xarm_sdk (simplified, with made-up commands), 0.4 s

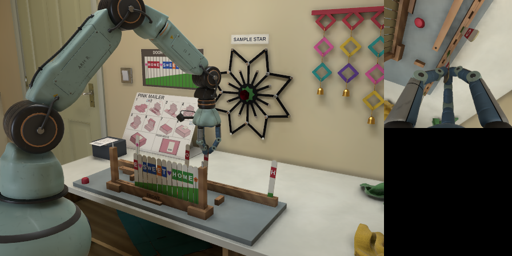R 512 -97 159, 0 0 -100, 99 14 0, 0, tips 0 -9 146, 6 4 145, -6 4 145. Base. Camera -364 -849 522, 71 66 -24, 68 -73 -2
arm.set_servo_cartesian([512.1, -96.8, 159.1, 180.0, 0.1, 98.0])
arm.set_gripper_position(0)
arm.move_thumb(0.0, -8.7, 145.7)
arm.move_index(5.8, 4.1, 145.3)
arm.move_middle(-5.9, 3.9, 145.3)
base.move(0.0, 0.0, 0.0)

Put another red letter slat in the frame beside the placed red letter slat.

arm.set_servo_cartesian([484.7, -75.5, 198.9, 180.0, 0.4, 98.0])
arm.set_gripper_position(99)
arm.move_thumb(0.0, 11.0, 132.9)
arm.move_index(-16.3, -10.0, 126.9)
arm.move_middle(16.8, -10.0, 127.6)
base.move(-0.2, -0.2, 0.0)
